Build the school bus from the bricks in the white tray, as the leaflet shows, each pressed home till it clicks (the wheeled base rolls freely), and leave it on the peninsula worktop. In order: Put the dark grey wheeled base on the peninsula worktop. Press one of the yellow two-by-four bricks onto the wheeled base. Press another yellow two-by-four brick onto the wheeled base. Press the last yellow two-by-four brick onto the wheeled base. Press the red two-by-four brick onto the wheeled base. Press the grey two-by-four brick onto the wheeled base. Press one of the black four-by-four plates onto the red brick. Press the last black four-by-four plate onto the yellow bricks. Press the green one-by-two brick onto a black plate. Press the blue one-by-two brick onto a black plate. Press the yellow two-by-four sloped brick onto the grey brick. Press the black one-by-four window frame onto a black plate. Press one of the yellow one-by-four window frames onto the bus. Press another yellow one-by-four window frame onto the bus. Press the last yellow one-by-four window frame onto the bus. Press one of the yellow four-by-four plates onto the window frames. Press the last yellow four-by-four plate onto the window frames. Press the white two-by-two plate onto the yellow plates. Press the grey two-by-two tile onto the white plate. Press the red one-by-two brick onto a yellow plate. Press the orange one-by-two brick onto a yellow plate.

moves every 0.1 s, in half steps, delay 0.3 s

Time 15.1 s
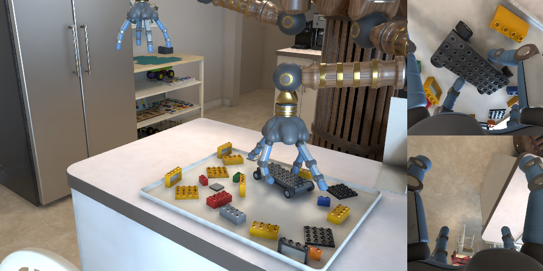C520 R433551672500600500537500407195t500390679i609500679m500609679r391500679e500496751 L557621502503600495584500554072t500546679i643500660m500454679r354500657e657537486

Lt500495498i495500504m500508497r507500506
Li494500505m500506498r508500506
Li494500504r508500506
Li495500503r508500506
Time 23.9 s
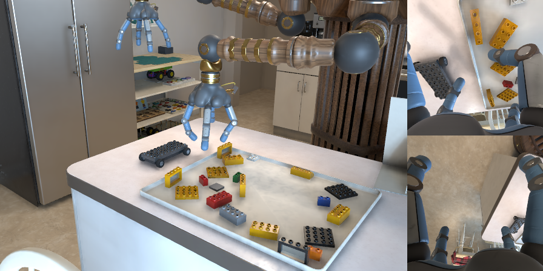C520 R433551672500600500537500407195t500390679i609500679m500609679r391500679e500496751 L505608543498600497600501495073t500547678i646500658m500454678r356500659e598532495

L538518493503484499500
L518514498501492498500
hold
hold
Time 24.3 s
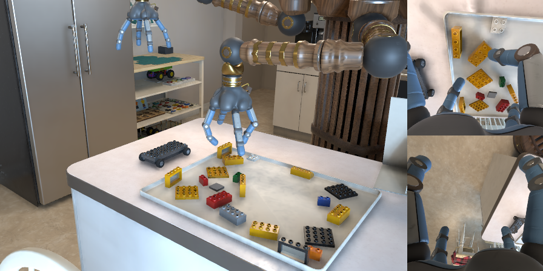C520 R433551672500600500537500407195t500390679i609500679m500609679r391500679e500496751 L520609540499600499598501518073t500547678i646500658m500454678r356500659e612534489

L502498501
L502500501
L503516499
L503534499
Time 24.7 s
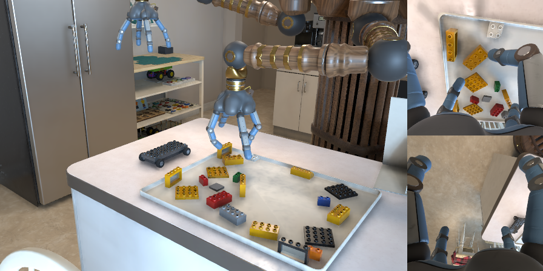C520 R433551672500600500537500407195t500390679i609500679m500609679r391500679e500496751 L523612540500600500597500523073t500547678i646500658m500454678r356500659e614535489

L503540499
L502540501
L502532501
L502524501e496510502
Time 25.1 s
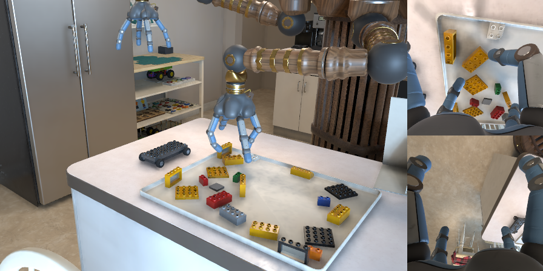C520 R433551672500600500537500407195t500390679i609500679m500609679r391500679e500496751 L523615539500600500597500523073t500547678i646500658m500454678r356500659e614538489

L502512501
L502502501
hold
Lt500498500m500502500r498500498
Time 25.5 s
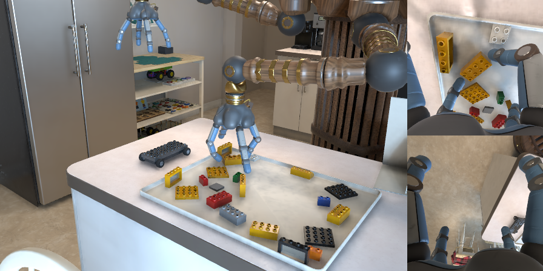C520 R433551672500600500537500407195t500390679i609500679m500609679r391500679e500496751 L523623539500600500597500523073t500547678i646500658m500454678r356500659e614542490

Lt500493500m500507500
Lt500489500m500511500
Lt500499500i499500501m500502500r498500498
Lt500499499i496500504m500504499r501500501
Lt500496499i494500505m500506498r503500502
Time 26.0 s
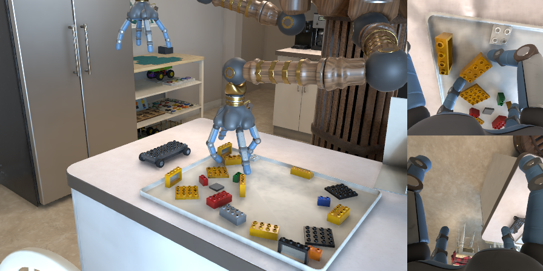C520 R433551672500600500537500407195t500390679i609500679m500609679r391500679e500496751 L523624539500600500597500523071t500545678i646500658m500455678r356500660e614542490

Lr503500502
Li497500502r503500502
Lr506500505
Li502500498r507500505
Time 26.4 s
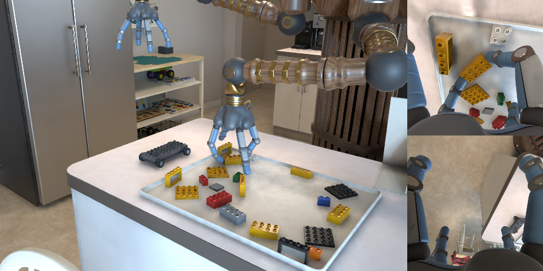C520 R433551672500600500537500407195t500390679i609500679m500609679r391500679e500496751 L523624539500600500597500523061t500540678i642500661m500460678r359500662e614541490

Lr505500503
hold
Li505500496r501500501
hold
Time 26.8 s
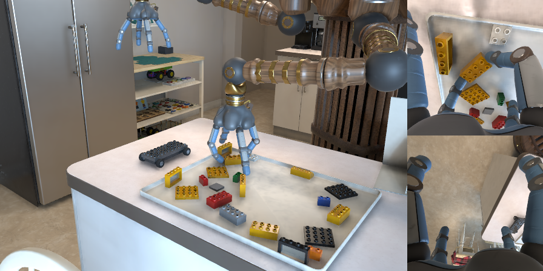C520 R433551672500600500537500407195t500390679i609500679m500609679r391500679e500496751 L523624539500600500597500523060t500540679i633500668m500460679r365500666e614541490

L501498503
hold
hold
hold
L503480499
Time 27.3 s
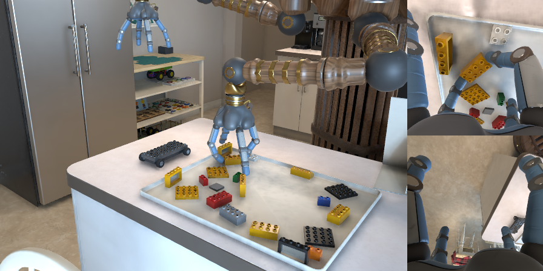C520 R433551672500600500537500407195t500390679i609500679m500609679r391500679e500496751 L523624539500600500597500523060t500540679i633500668m500460679r368500668e614541490

L502456501
L493432503500504500500
L483420508500510500500e473458504
L459444516500522500500e448466514
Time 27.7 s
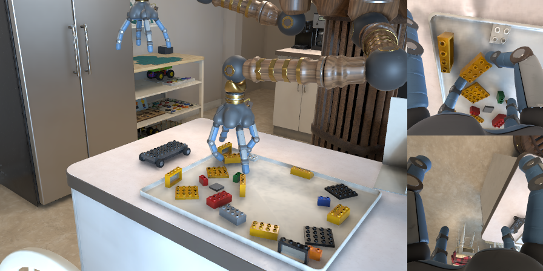C520 R433551672500600500537500407195t500390679i609500679m500609679r391500679e500496751 L523622540500600500597500523060t500540679i633500668m500460679r368500669e614541490

L437478523500532500500e427486524
L428498527500536500500e421500530
L426500526500538500500e422498533
L429500525500538500500
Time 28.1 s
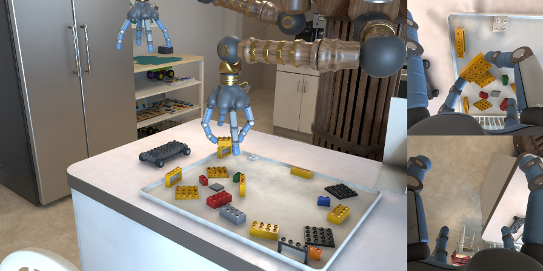C520 R433551672500600500537500407195t500390679i609500679m500609679r391500679e500496751 L518608541500600500599500514060t500540679i633500668m500460679r368500669e609533490

L430500526499536502500
L430500526499536502500
L430502526499536502500
L430500526499536502500e432500546
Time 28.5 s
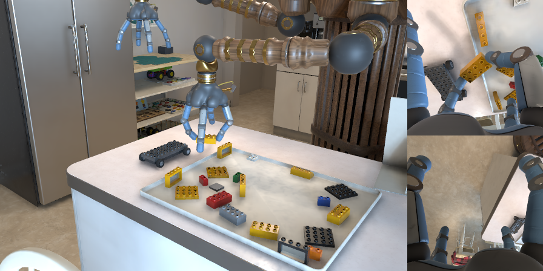C520 R433551672500600500537500407195t500390679i609500679m500609679r391500679e500497751 L499608548501600500598499482060t500540679i633500668m500460679r368500669e593532497

L431502525499536502500e432496549
L435506522499534502500
L442512520499530502500
L461520513498522503500
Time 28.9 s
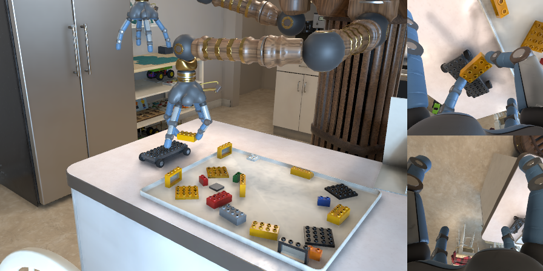C520 R433551672500600500537500407195t500390679i609500679m500609679r391500679e500496751 L483608554501600500589499455060t500540679i633500668m500460679r368500669e578533506

L481526507498512503500
L496518502
hold
hold
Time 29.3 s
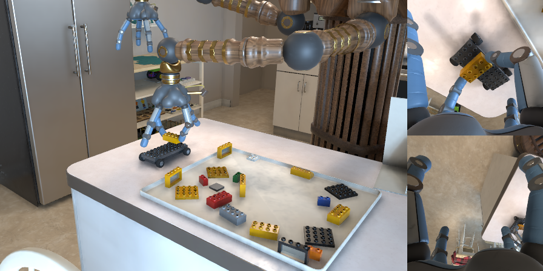C520 R433551672500600500537500407195t500390679i609500679m500609679r391500679e500496752 L472612558501600499578498438060t500540679i633500668m500460679r368500669e567534515

hold
hold
hold
Lt500496498m500504499r500500499
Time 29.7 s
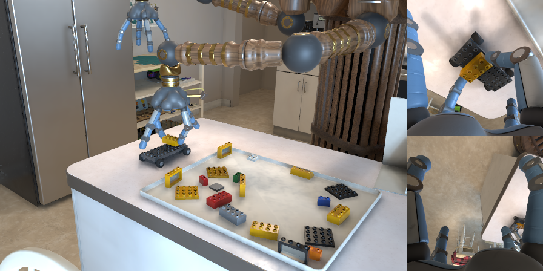C520 R433551672500600500537500407195t500390679i609500679m500609679r391500679e500496752 L471614558500600498578499437060t500540679i633500668m500460679r368500669e567535516

L504498498
hold
L504498498
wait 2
L503504499503500502500
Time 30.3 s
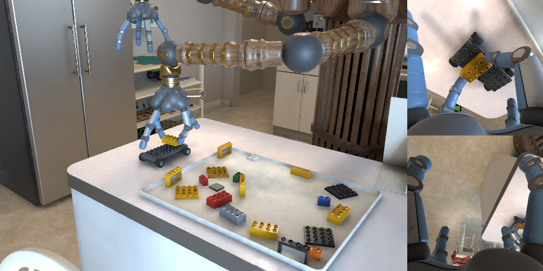C520 R433551672500600500537500407195t500390679i609500679m500609679r391500679e500496752 L471614558500600498578499438060t500539678i633500668m500460679r369500668e567535516

L504508498504500505500
L504506498
L503502499
hold
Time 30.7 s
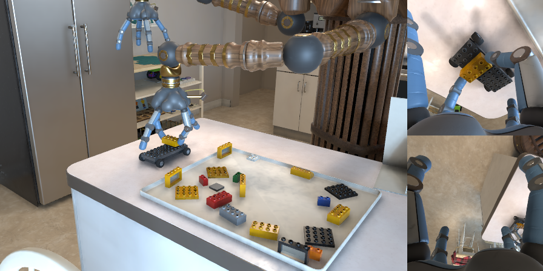C520 R433551672500600500537500407195t500390679i609500679m500609679r391500679e500496752 L471615557499600500578501438060t500539678i633500668m500460679r368500668e567536515

L502500501
L503502499
hold
hold
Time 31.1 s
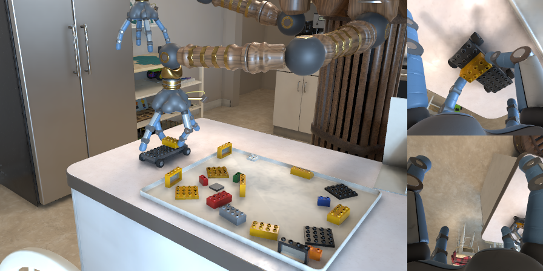C520 R433551672500600500537500407195t500390679i609500679m500609679r391500679e500496752 L471615557498600500578502438060t500539678i633500668m500460679r368500668e568537514

hold
L503500499
hold
hold
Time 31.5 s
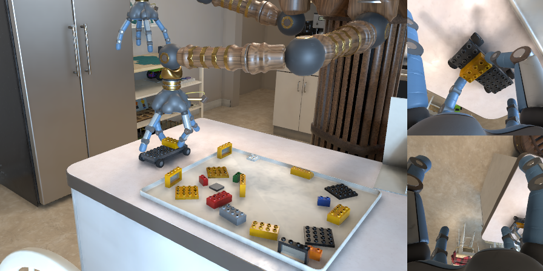C520 R433551672500600500537500407195t500390679i609500679m500609679r391500679e500496752 L471616557498600500578502438060t500539678i633500668m500460679r368500668e568537514

Lt500495498i505500496m500510497r499500500
Lt500485494m500523490r500500501
Lt500475488i503500498m500537481r504500503
Lt500470485i499500500m500543475r508500505
Li498500501r507500504
